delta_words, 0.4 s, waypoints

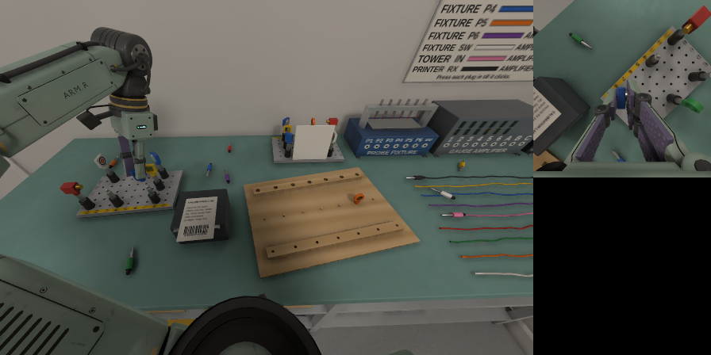R -314 317 349, -21 94 -26, -78 0 62, 12. Base. Camera 452, 0 70 71, 100 0 0

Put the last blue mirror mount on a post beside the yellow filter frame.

R down 6 tipaway 0 close 12 B500500500
